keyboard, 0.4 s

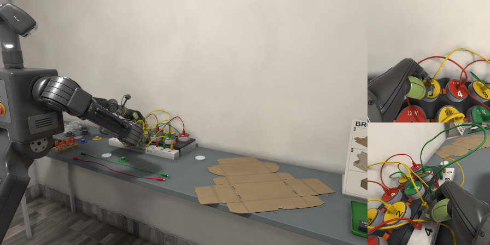R -227 481 1409, 31 60 74, 92 1 -39, 0, tips 16 36 124, 16 57 126, 7 45 63, -10 43 56, -22 42 51. L -238 437 1586, 69 70 -18, -25 -1 -97, 1, tips 15 -36 124, 16 -58 125, 7 -45 63, -10 -43 56, -22 -42 51. Base. Camera 1339, 0 26 97, 100 0 0

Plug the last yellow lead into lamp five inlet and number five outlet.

R> a1 f1 k1 q1 l3 x1 thumb 2 12 -7 index 3 -13 -8 L> f2 i2 e1 x1 thumb 3 -15 -8 index 3 16 -8 middle -1 0 0
